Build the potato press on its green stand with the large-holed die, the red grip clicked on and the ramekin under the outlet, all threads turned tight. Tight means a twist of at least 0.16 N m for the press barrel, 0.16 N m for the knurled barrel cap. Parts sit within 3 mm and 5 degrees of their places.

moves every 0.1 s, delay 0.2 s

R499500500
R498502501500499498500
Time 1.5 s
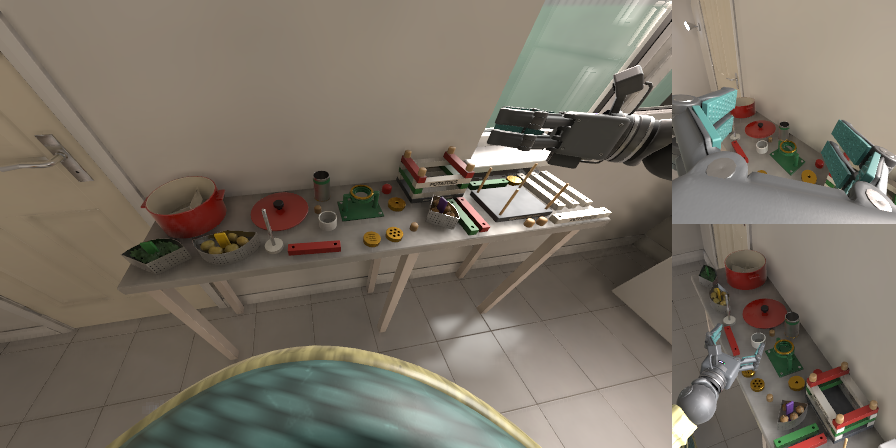C545 R572539353417508555556524580112e687552222

R495506502501496494500
R492510504502494490500
R490513505502492486500
R489514506502491484500
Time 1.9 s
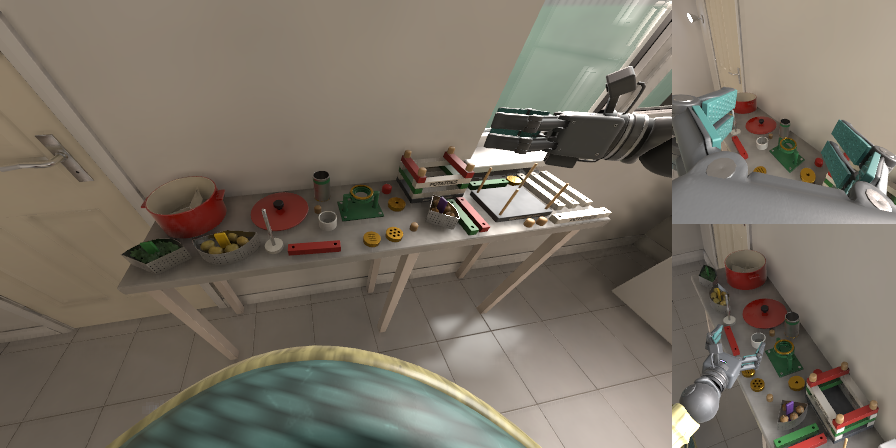C545 R570541354415514551553518583112e686549225

R489515506502490484500
R489516505503490485500
R490516505503490485500
R490516505502490484500
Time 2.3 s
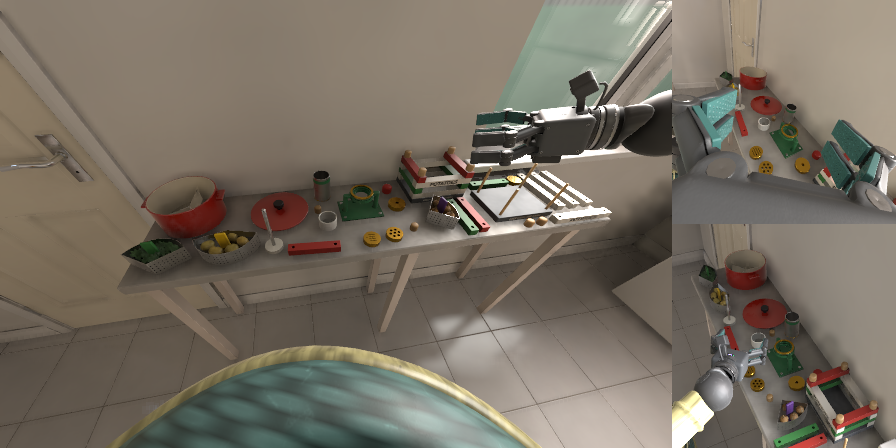C545 R566548356414532539542503590112e684539234

R490516505502490484500e489477524
R490516505502490484500e489479524
R491517505502490484500
R491517505502490485500
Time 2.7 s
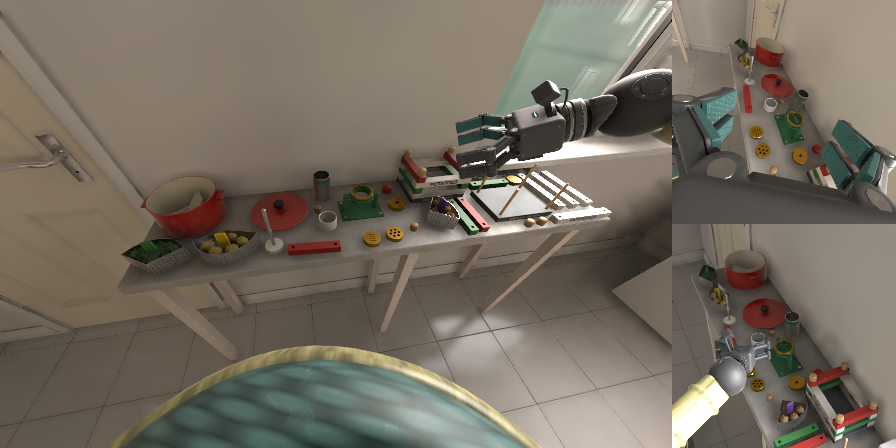C545 R562555358419551528527491596112e679529244

R491517504502490485464
R491518504502489484500
R491518505502489484500
R491519505501490485500
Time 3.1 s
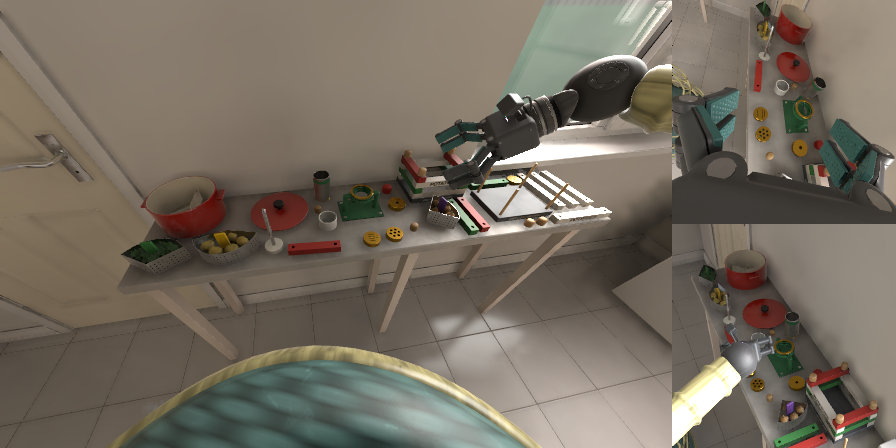C545 R558563360429568517508483598089e673519254

R492520504502490485500e482482524
R493520504502489485500e482483525
R493520505502489485500e479481525
R492521505502490485500e477480524
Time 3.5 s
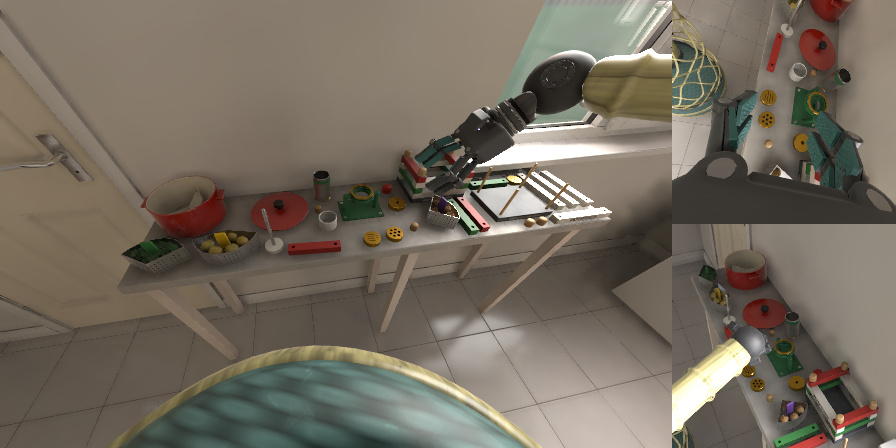C545 R555572362444582509487481597076e665511265

R492522504502490485500e476480524
R493523503502489485500e475481524
R493525504503489484500e473482524
R493527504503490484500
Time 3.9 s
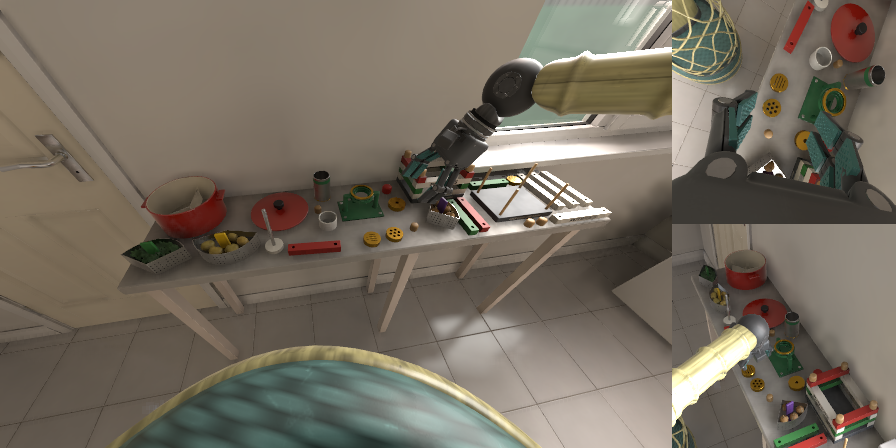C545 R552582364463593504467483593076e654503276

R493529504502490485500
R494531504502491485500e468484527
R495534503502492485500e467486527
R496533502501494487500e469490525
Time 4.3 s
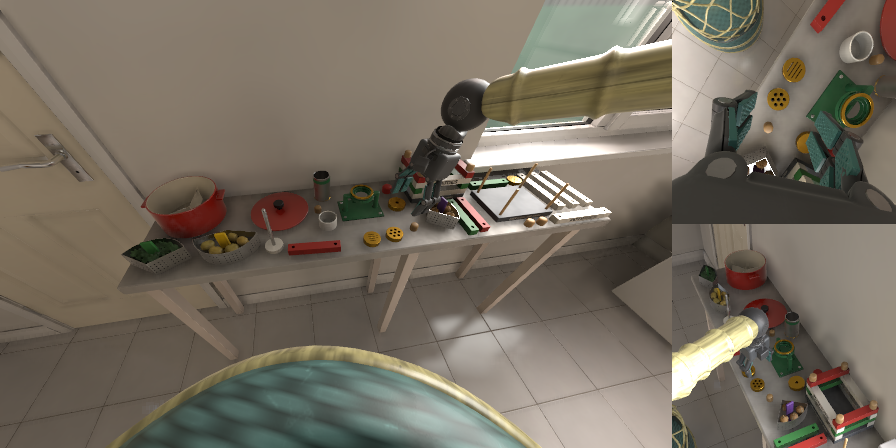C545 R549595366485599503450489586076e641495287

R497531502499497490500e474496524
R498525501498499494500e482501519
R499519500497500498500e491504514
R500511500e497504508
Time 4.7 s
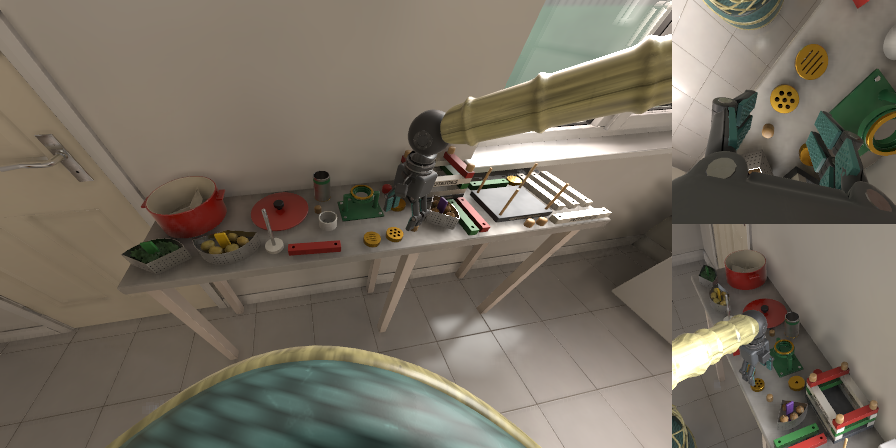C545 R548609366500600502444498583076e630493297

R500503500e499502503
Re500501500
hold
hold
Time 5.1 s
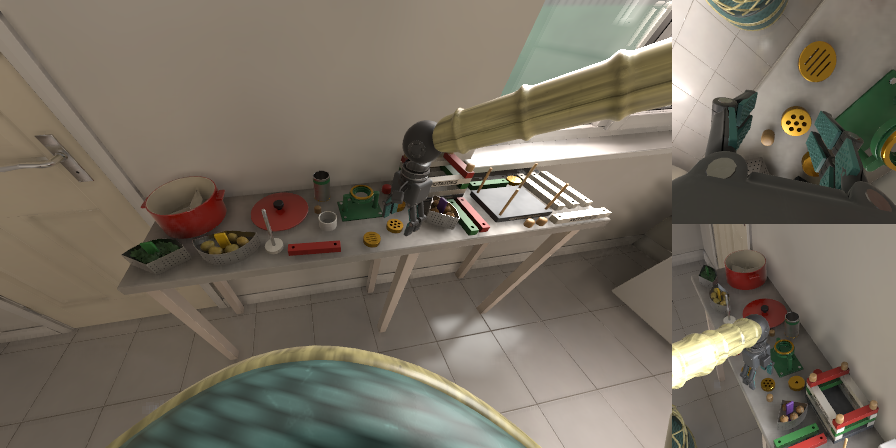C545 R548612366500600500444500583076e629494299

R500501502500503500500
R500502504500507500500
R500503506500511500500
R500505508500514499500e491498506
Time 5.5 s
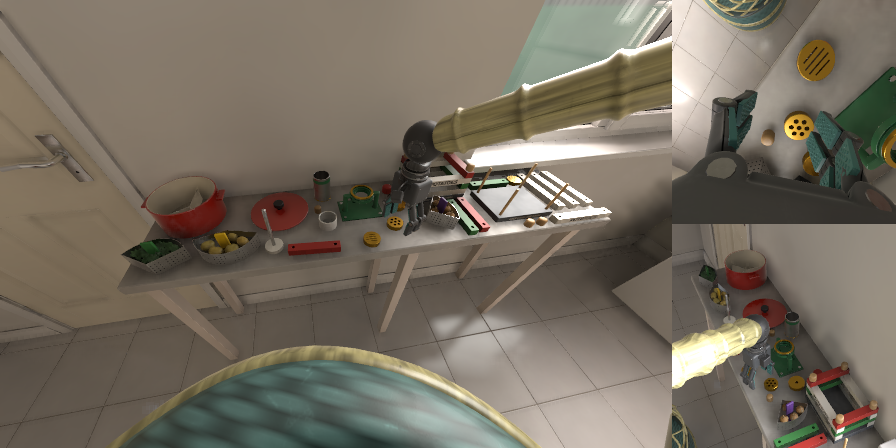C545 R548612367500600500448500585076e628494299

R500505509500517500500
R500506510500518500500
R500505510500518500500
R500505510500517500500e490498506
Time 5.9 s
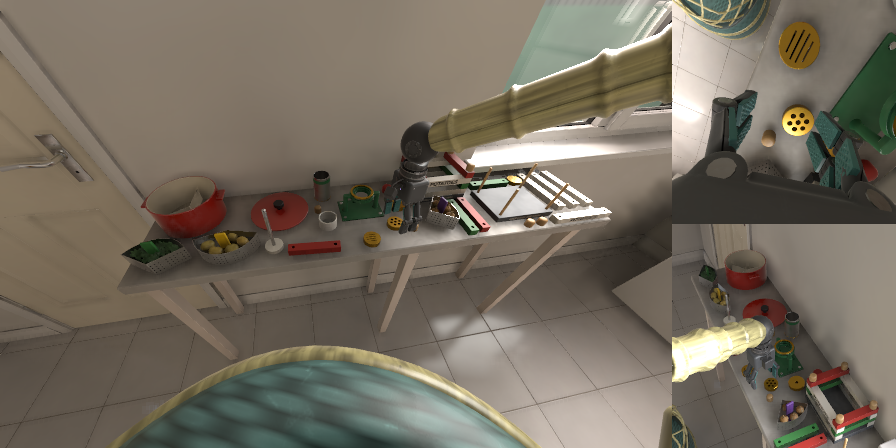C545 R548614371500600500470500595076e623492302

R501505509500517500500e492499506
R501505509500516500500e491498505
R500504508500514500500
R500504506500511500500
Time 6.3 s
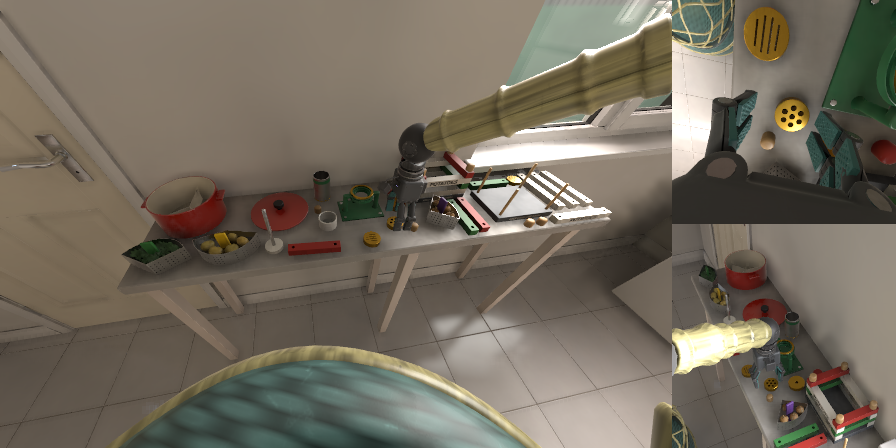C545 R549617376500600500496500600076e619492304

R500503505500508500500
R500502503500506500500
R500501502500504500500
hold
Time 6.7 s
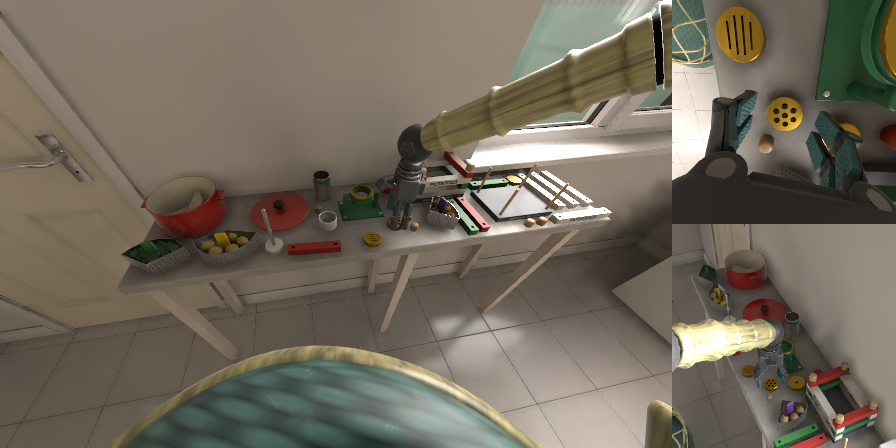C545 R549618378500600500510500600076e616491306

hold
R500500499500499500494
R499505499
R499509500e500504505
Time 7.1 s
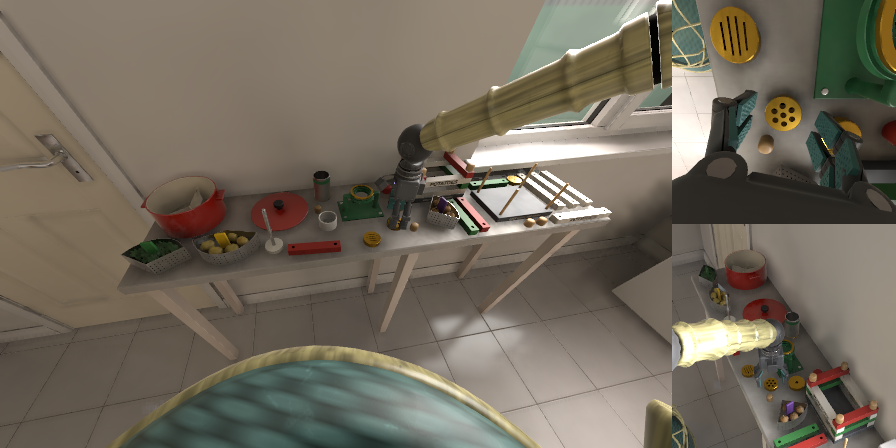C545 R549618378500600500511500599076e616491306

R500510501e500505505
R500508500e500503503
Re500501501
hold
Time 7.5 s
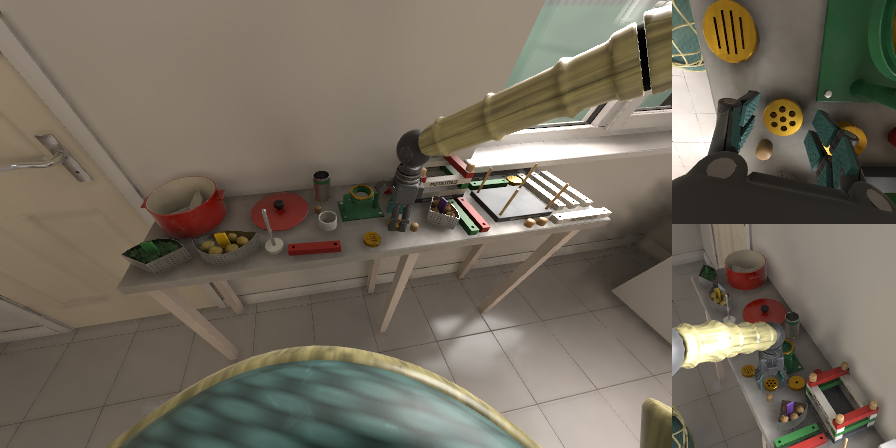C545 R549622378500600500511500599070e615492308

hold
R500500500500500500475
hold
hold
hold
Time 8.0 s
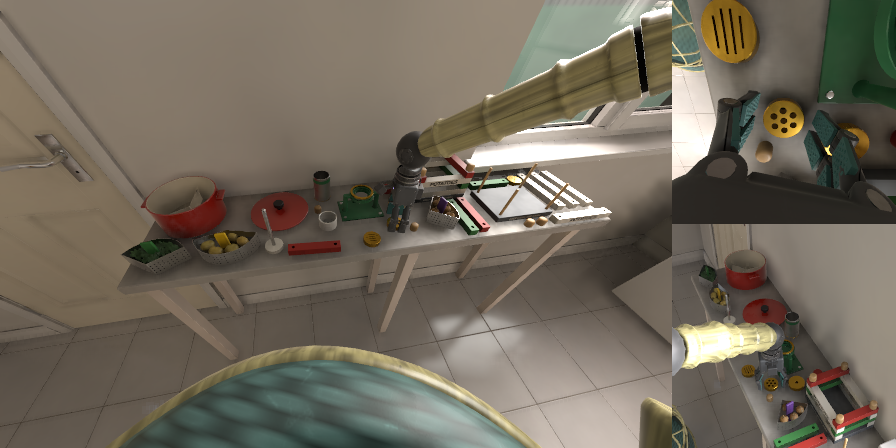C545 R549622378500600500511500599060e615492308

hold
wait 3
R499489501501497500500
R498477501501492500500e507495490
R495466503500487500500e509496490
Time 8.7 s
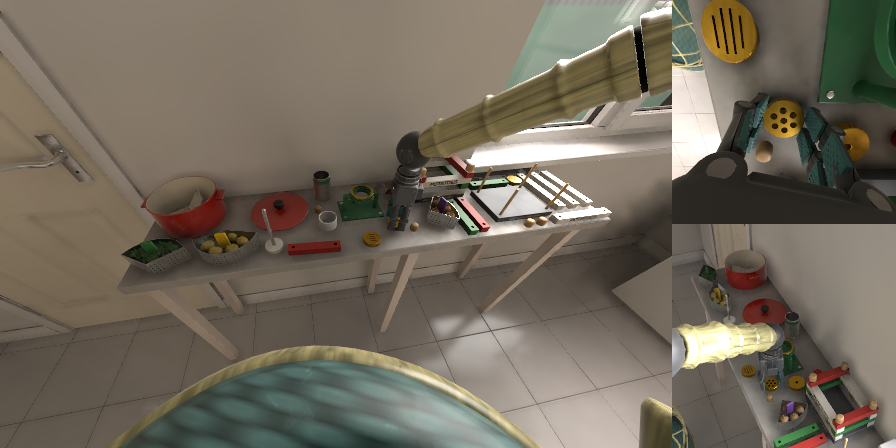C545 R549622378500600500510500599050e616492307

R491461507500484500500e506497493
R483462512500482500500e500499499
R477466516500482500500e493502506
R472473519500482500500e487504513
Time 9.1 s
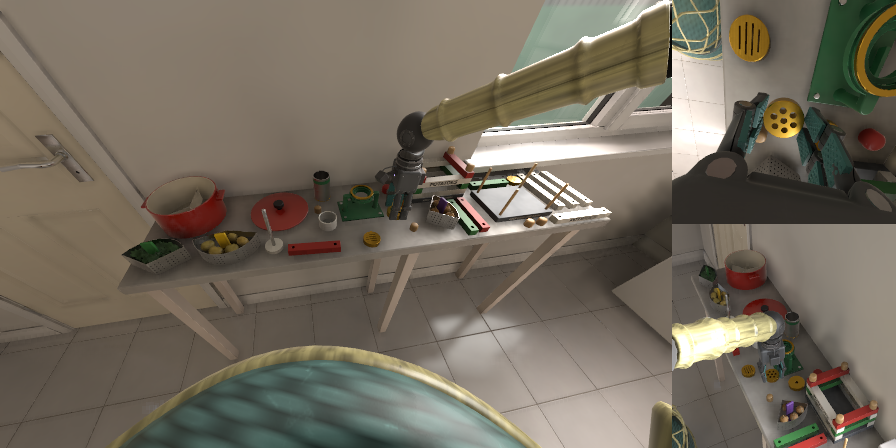C545 R546608380500600500489499599050e618491304

R470479522500482500500e483506518
R469487522500483500500e481509521
R470494521500484500500e481511522
R474501518501486500500e483511520
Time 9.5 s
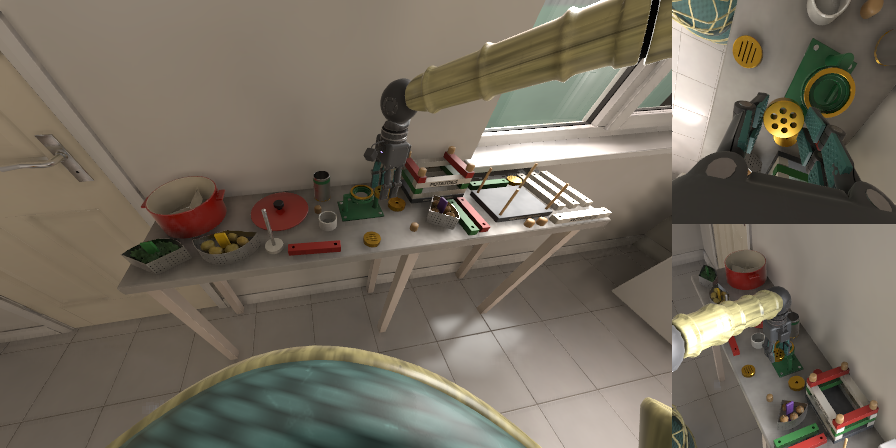C545 R533597389500600500462500593050e611493311

R480505514501489500500
R488508508501492500500
R495508504500495501500
R498505501500497501500
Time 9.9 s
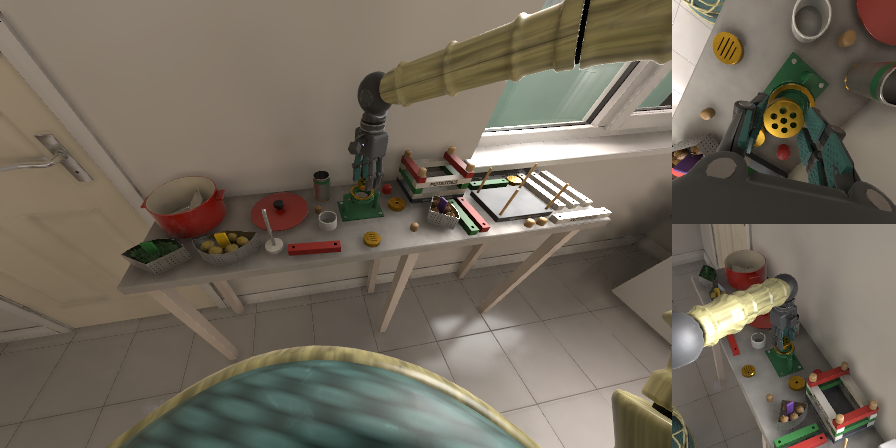C545 R523598396501600500445500583050e604497318

hold
R500499500
hold
hold
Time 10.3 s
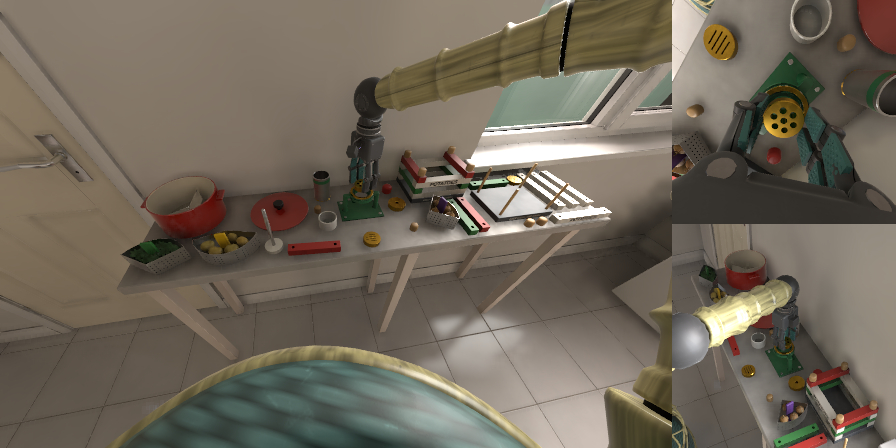C545 R522600397500600500441500581050e604498319

R499501499
R499503498
R499504499
R500504500
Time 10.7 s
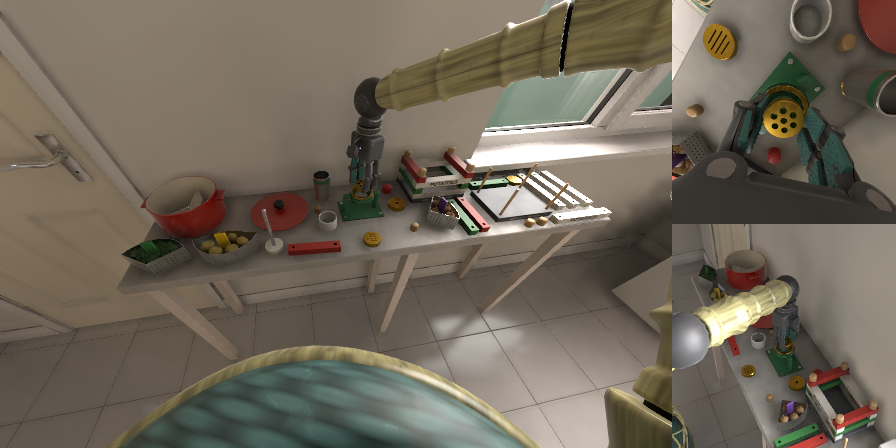C545 R522600397500600500441500581050e604499320

R500503500
R499503499
R499503499e501503502
R500504500e501504502
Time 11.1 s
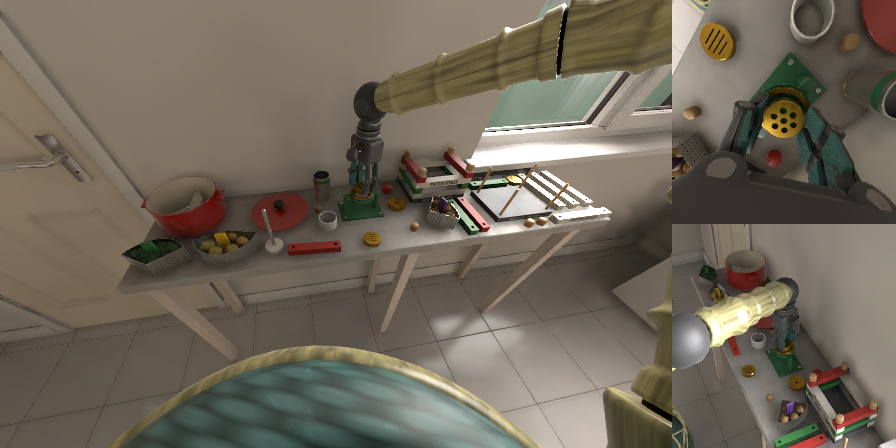C545 R522602396500600500441500581050e604499320

R500504500e500503502
R500504500e500502502
R499503499e499501501
R500503499e499501501
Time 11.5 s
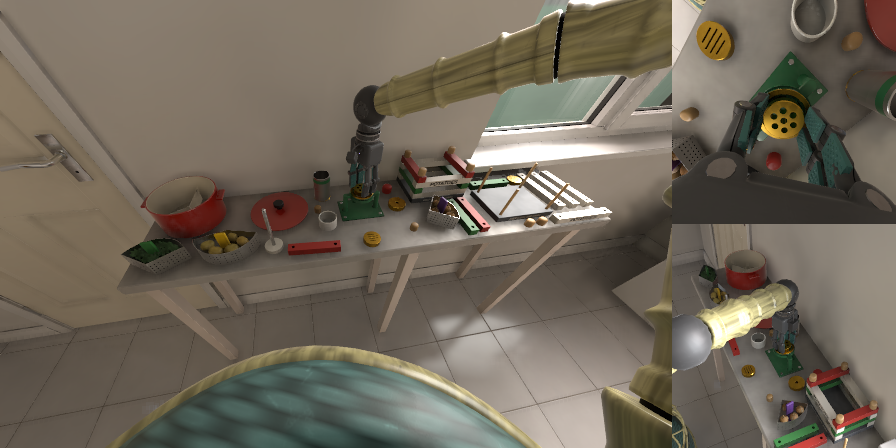C545 R522604396500600500441500581050e604500321

R500502500e500501501
Re500501501
hold
hold
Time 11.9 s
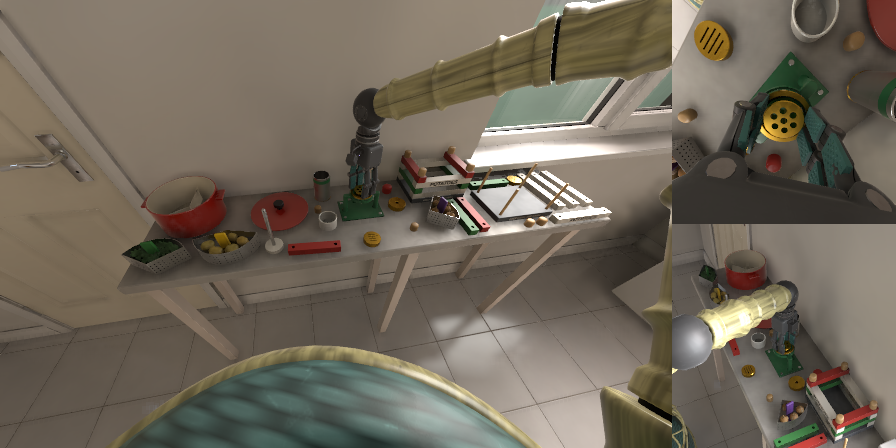C545 R522605396500600500442500581050e604500321

R500499500500500500500
hold
hold
hold
R499500500500500500516
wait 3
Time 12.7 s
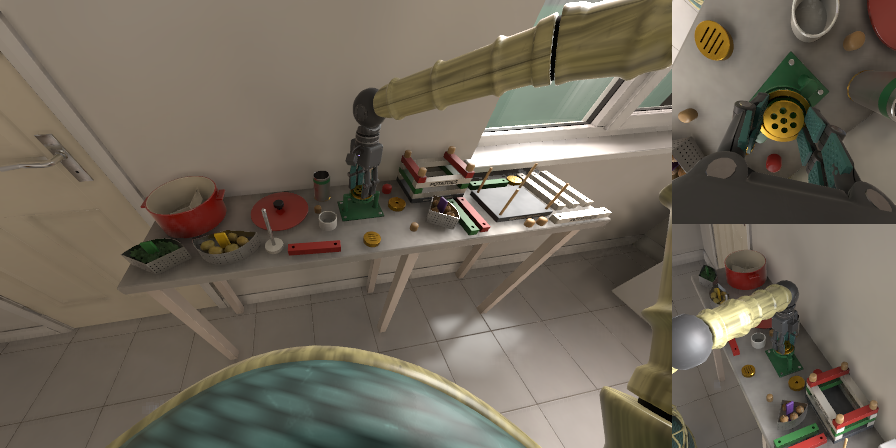C545 R522605397500600500442500581059e604500321

hold
hold
R500494500501497500500
R498488501501492500500
R492485503500488500500
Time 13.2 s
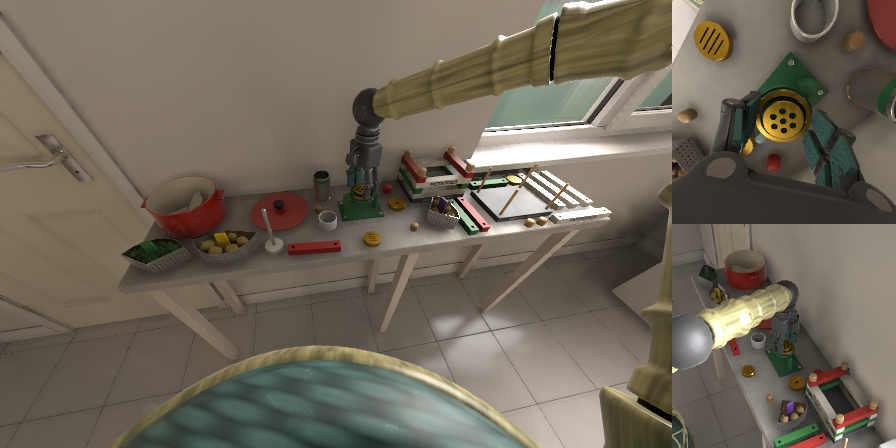C545 R522605396500600500441500581066e604500321

R486486506500484500500e496505506
R482488508500482500500e493508509
R481491509500482500518e490508511
R480493510500482500500e488508511
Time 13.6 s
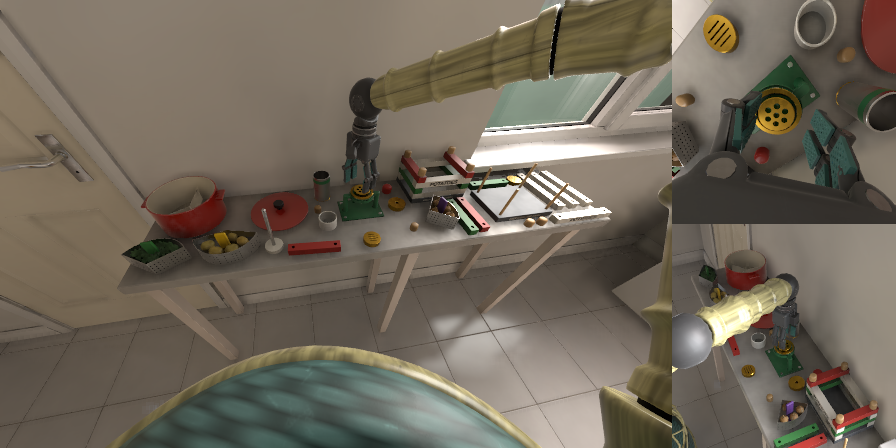C545 R517599398500600500426500567066e602502323

R479495509500482500500e487509512
R479497509500482500500e487510512
R480496510501483500500e487510511
R479498510501483500500e486511512
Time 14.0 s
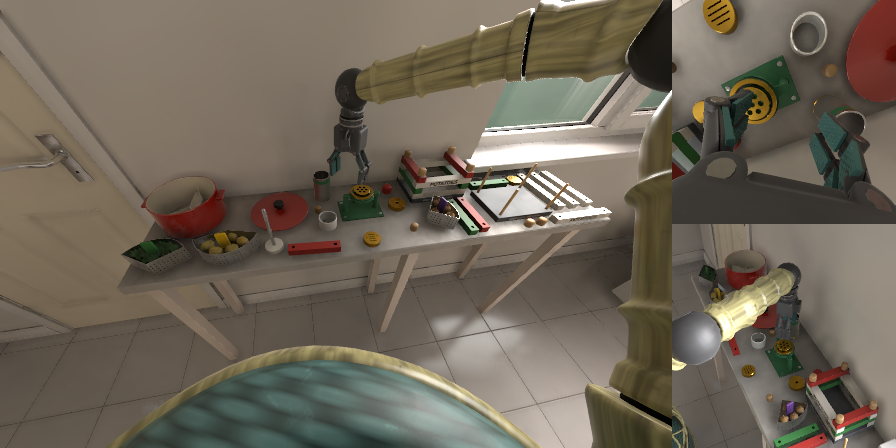C545 R508596402500600500410500544084e597506328

R479499510500482500500
R479501510500482500500
R479503509501482500500
R480504509501483500500e486513511
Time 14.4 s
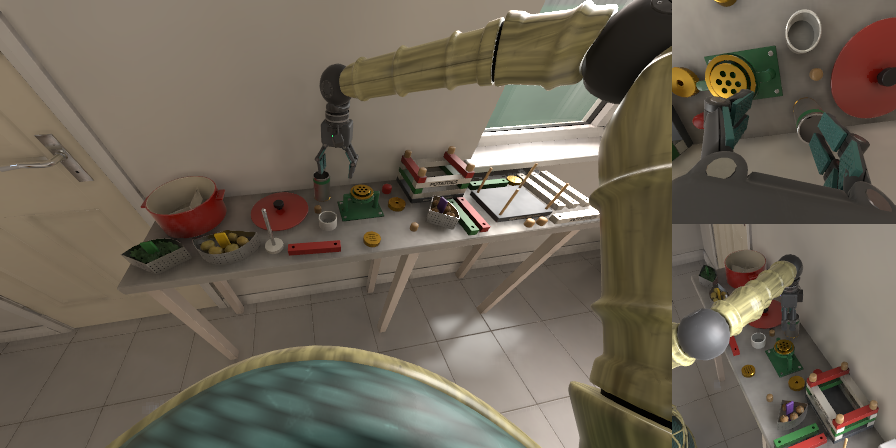C545 R499595407500600500402500518084e590510333

R482506508500485500500
R487508507500487500500
R491508504501489500500
R494507502501492501500
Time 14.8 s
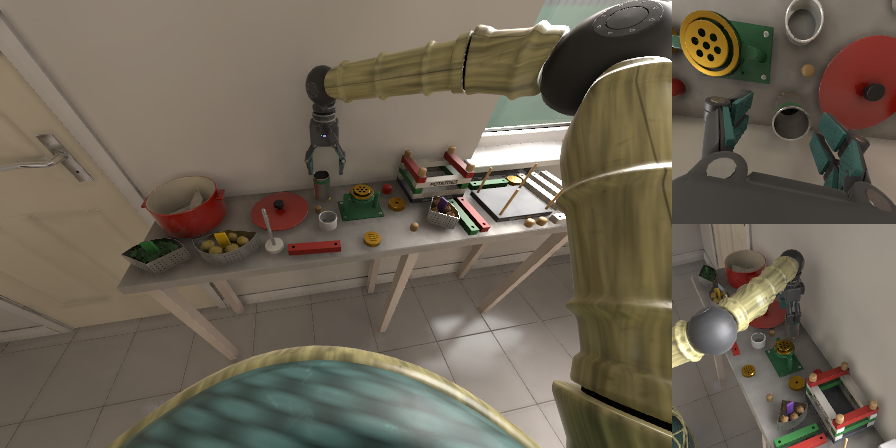C545 R491597410500600500400500493084e583515338

R497505501500495501500
R499503500
hold
hold
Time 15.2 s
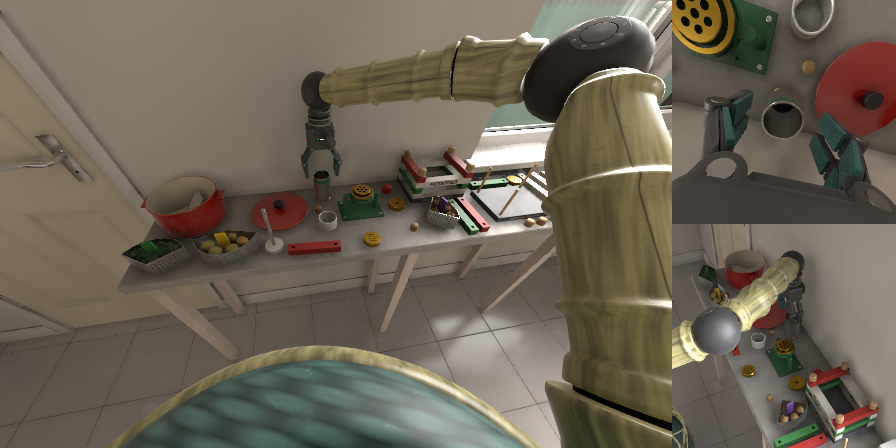C545 R489600411500600500402500482084e583517339

hold
R500508504500500500494
R499515507e497511506
R499518505e498512506
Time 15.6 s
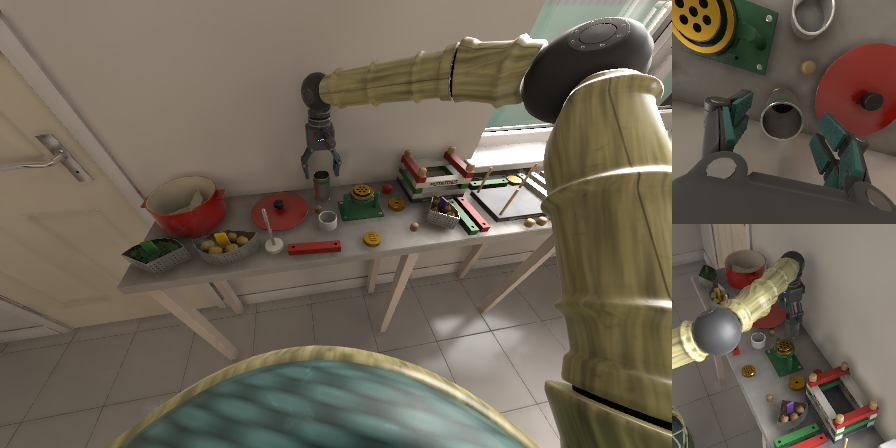C545 R489601411500600500402500482084e582518339

R499517502e499509505
R500512500e499505503
R500509500e500504502
hold
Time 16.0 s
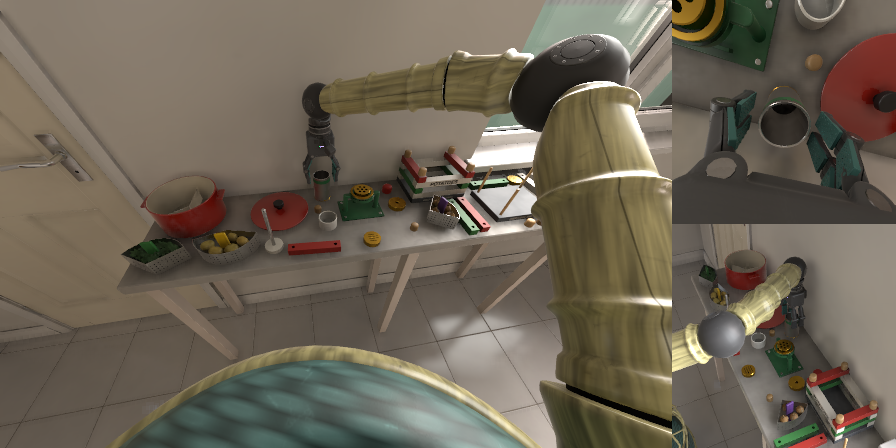C545 R488608413500600500402500482078e582522341

R500501500
R500499500500500500470
hold
hold
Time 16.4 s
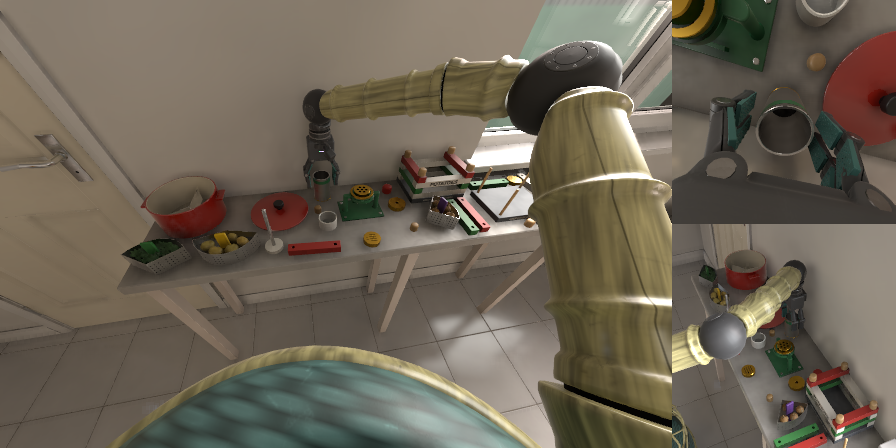C545 R488610413500600500402500482077e582523342

hold
hold
hold
R501491499500497500500
R502482498500493500500
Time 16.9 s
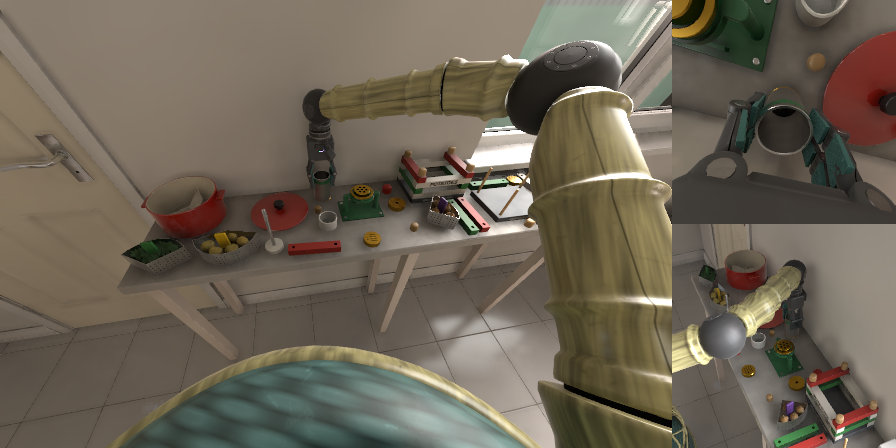C545 R488610413500600500402500482057e582523342

R506473496501488500500e509491494
R511469493501484500500e515491492
R517469491500483500500e520491491
R520472490500483500500
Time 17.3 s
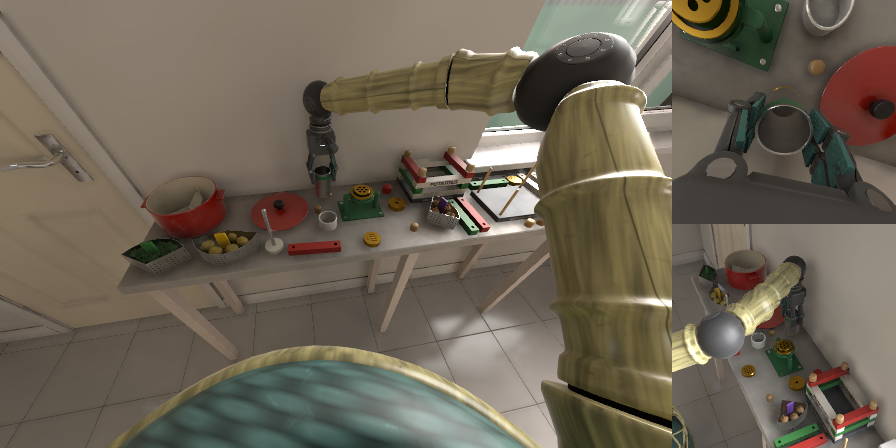C545 R490602412500600501405500468057e586519339

R522476489500483500500
R523478487499482499500
R525479487500482500500e527496488
R526481486500483500500e529499488
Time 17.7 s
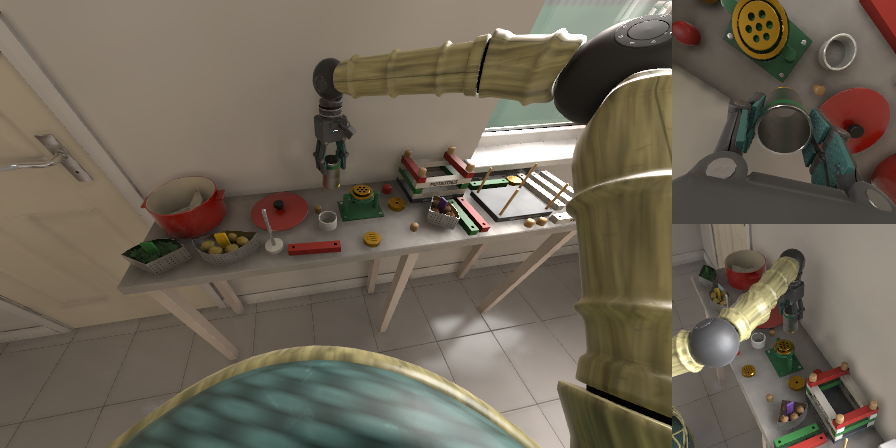C545 R499591408500600501417500445057e596515334

R528484486500483500500e529499487
R527486486500483500500e528499487
R526491485499484499500e527502488
R525497487499485499500
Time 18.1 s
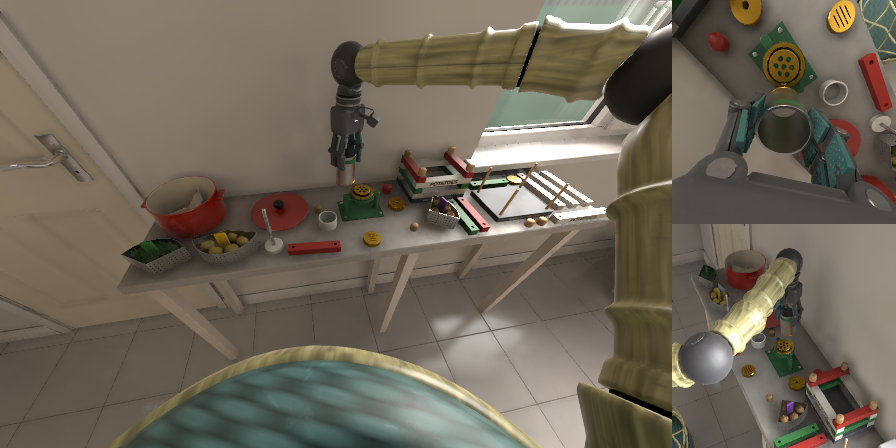C545 R511583402500600501435501424057e610515328

R519505490500487500500
R512509493500490500500
R506510496500492500500
R502508499500495500500
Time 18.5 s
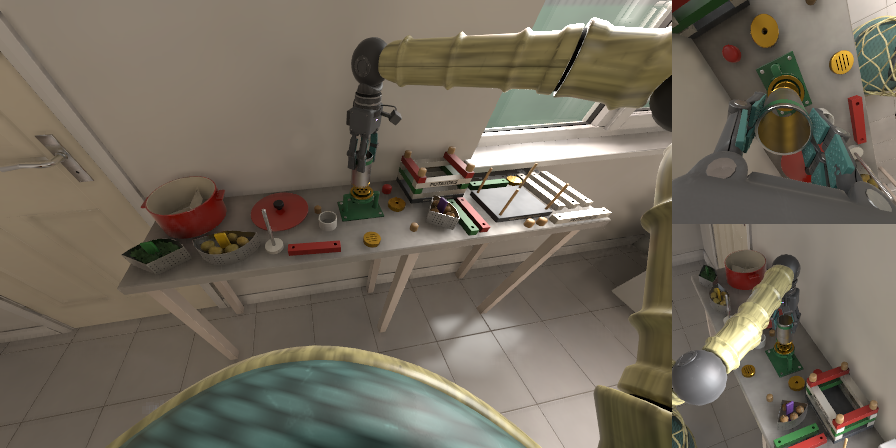C545 R521584397500600501453501412057e619517325

hold
hold
hold
hold
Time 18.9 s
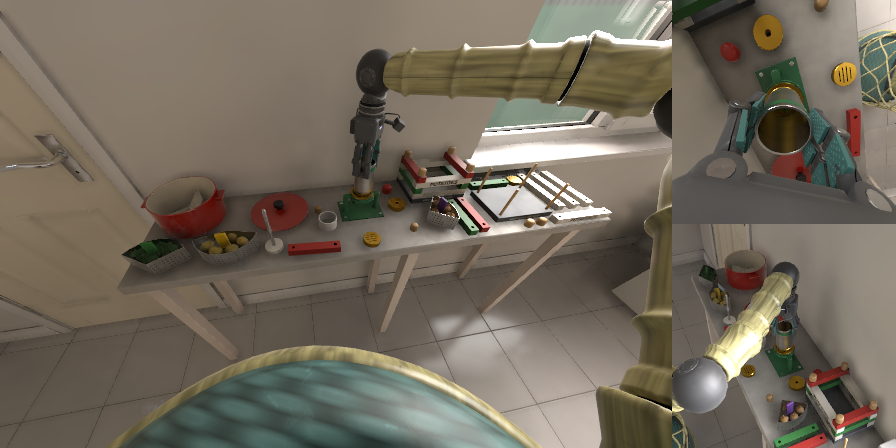C545 R522587396500600501458500409057e620518325

R500499500
R499501499
R498502499
R499503499
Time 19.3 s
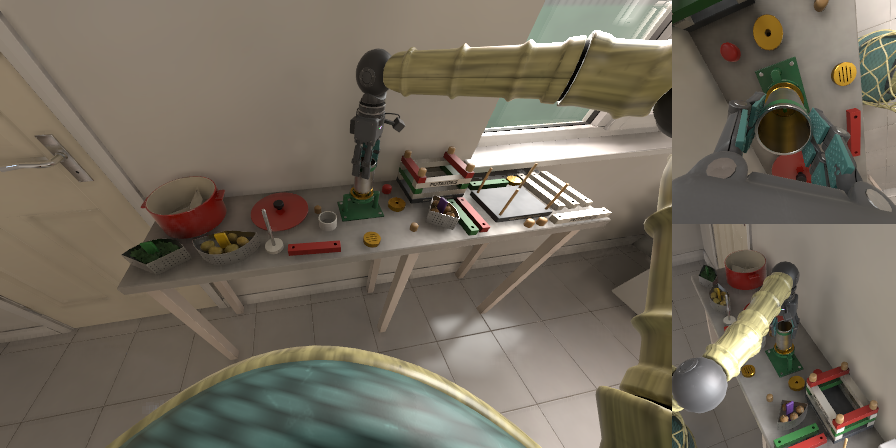C545 R522587396500600501458500409057e620518325

R499503499
R500503499
R500503500
R500503500e501505502
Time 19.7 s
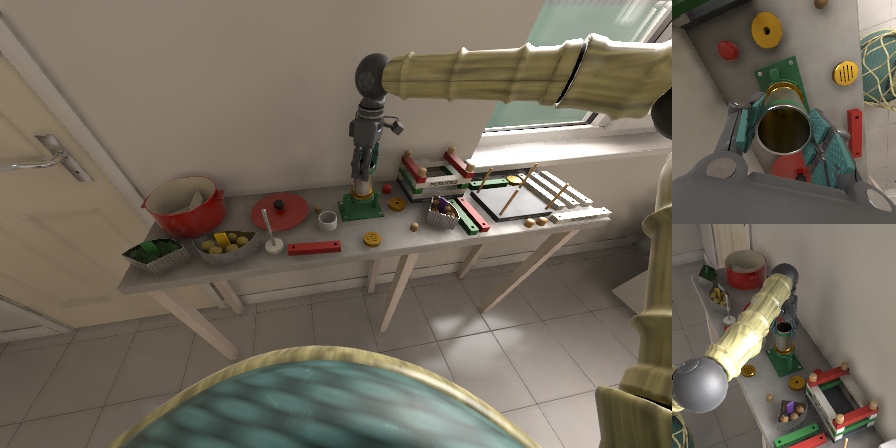C545 R522589396500600501458501409057e620519325

R500503500
R500503500
R500498499
hold
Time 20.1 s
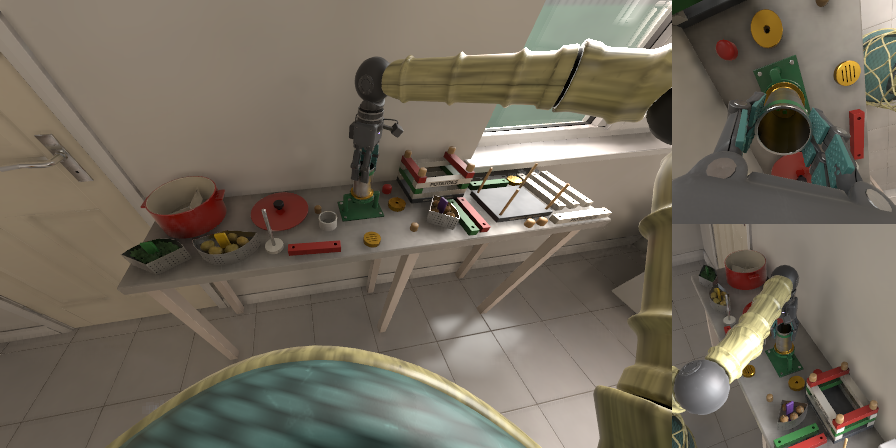C545 R522590396500600501458501409057e620520326

hold
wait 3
R500498499499514500500
R500498499499529500500e495490498
R500498499498540500500
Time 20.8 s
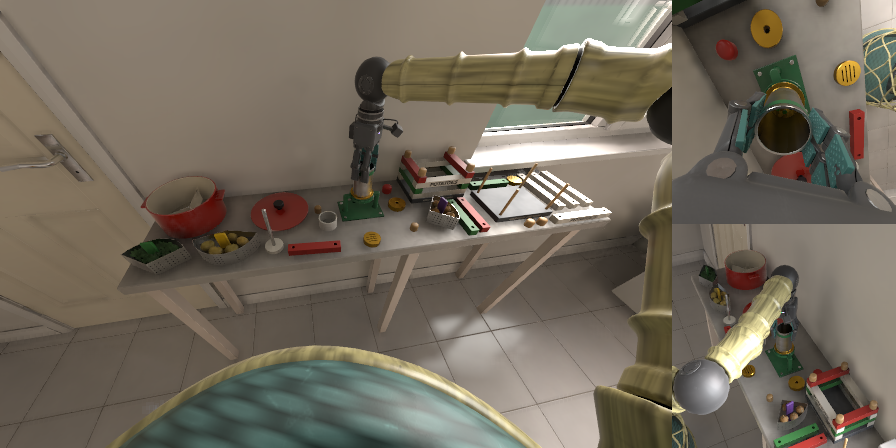C545 R522590396500600501455500411057e619519325

R500498499498547500500e491483495
R500498498499550500500e491483494
R500498498499551500500
R499498498499551500500e489480493
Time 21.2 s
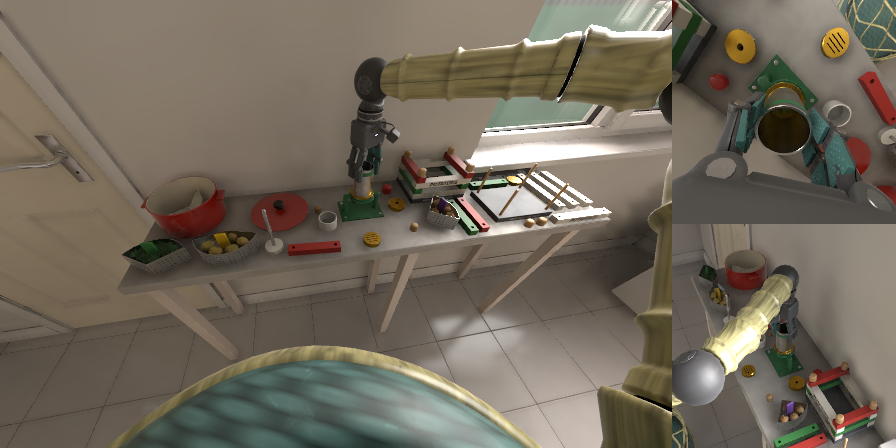C545 R522590396500600500411500454057e616512323

R499498498499551500500
R499498498499551500500e487479493
R499498498499552500500
R499498498499551500500e483478491
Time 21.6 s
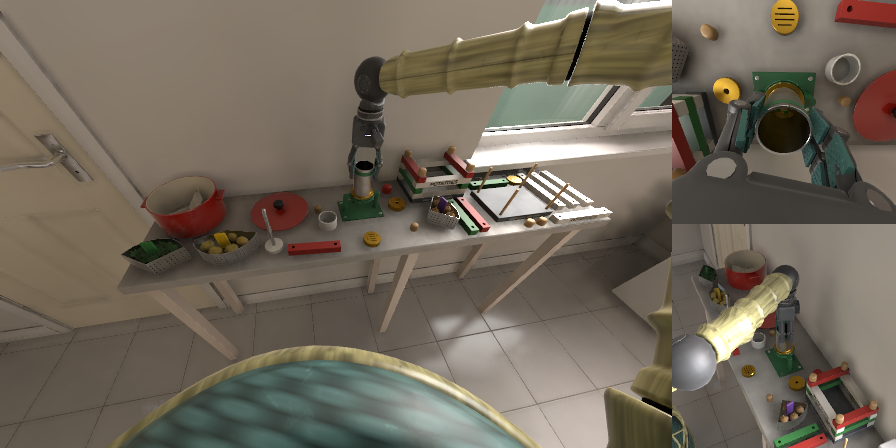C545 R522591396500600500404500529057e611503320

R499498498499551499500e482479491
R498498498499551499500
R498498498499551499500e477476491
R498498498499551499500
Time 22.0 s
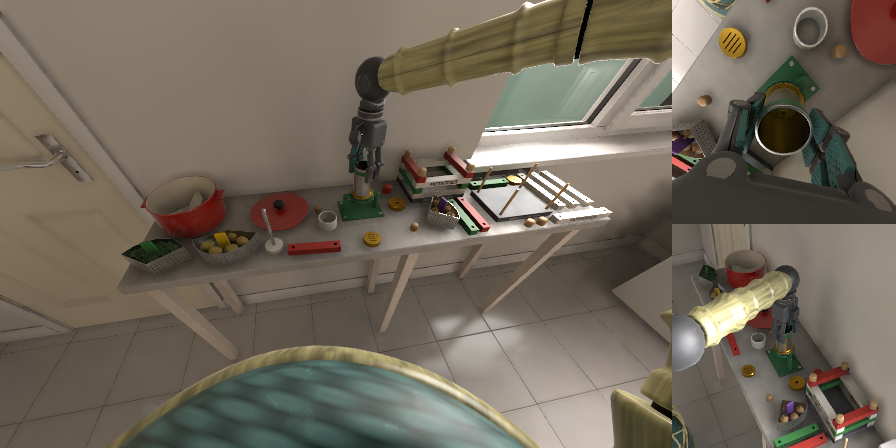C545 R522591396500600500452500588057e603493316

R498498498499551500500e474478490
R497499498499550500500
R497499497498549500500e454471485
R496499497498542500500e441468482
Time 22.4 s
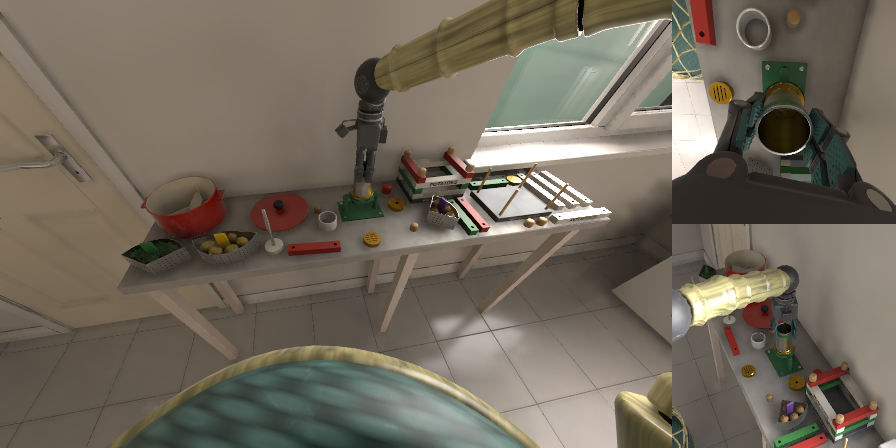C545 R522591397500600501527499596057e592483311

R496500497498534499512e439472483
R496500497499521499500e453482487
R498499499500508499500e474491492
R501500500500500500500e487496496
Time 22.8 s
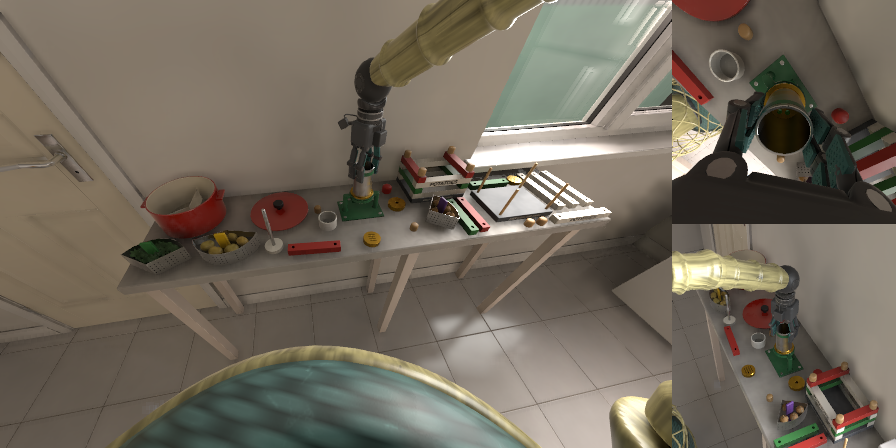C545 R522591396500600499575500566069e570472304

R501500500500496500500e491497497
R499500499500486500500e491497498
R499499500500474500500
R500499500500462500500
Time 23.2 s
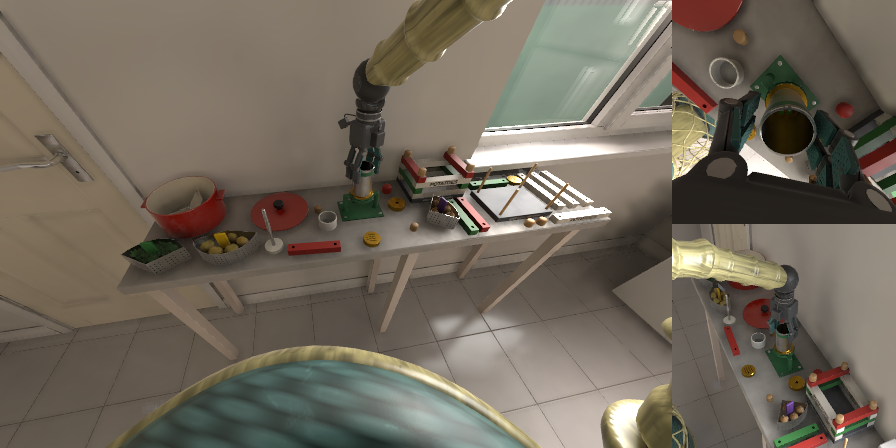C545 R522591396500600500573500568069e565471302

R501500500500453501500
R501500500500449501500e539516511
R501500500501448500500e540518512
R501500501501448500500
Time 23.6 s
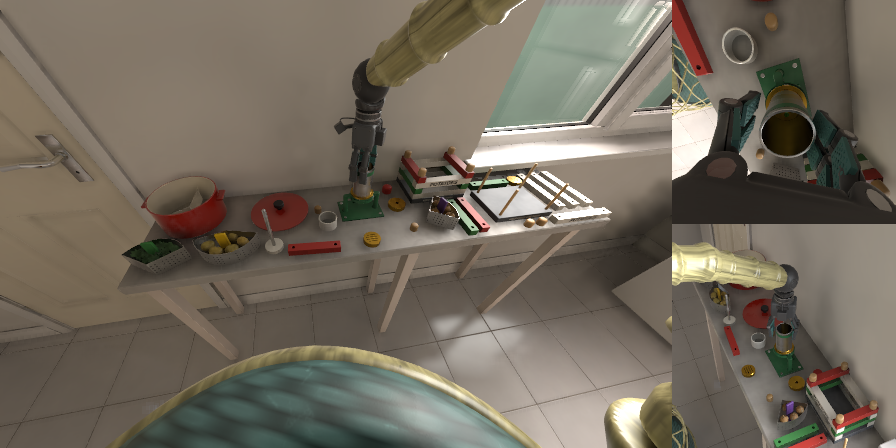C545 R522591396500600499521501598069e577475306

R500500500500448500500e534521512
R500500500500449500500
R501500500500449501500e531523511
R500499500500448501500
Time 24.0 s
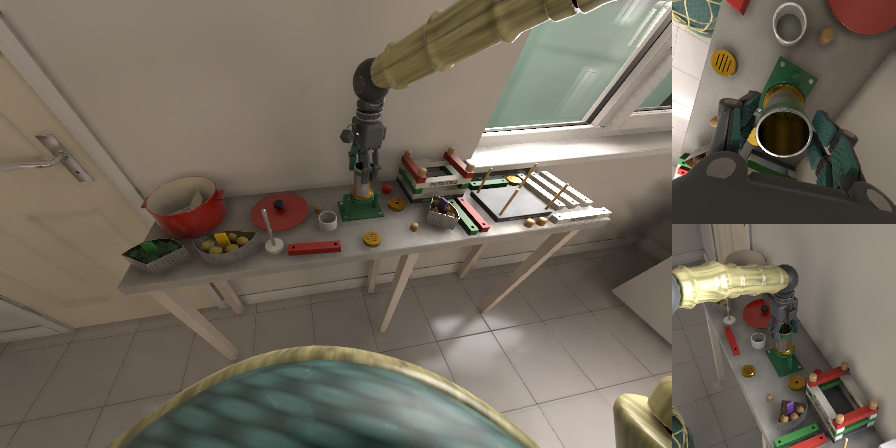C545 R522591396501600500444501583069e592484311

R500500500500448500500e526524512
R500500500500448500500
R500501500500448500500e521524510
R500500500500449500500
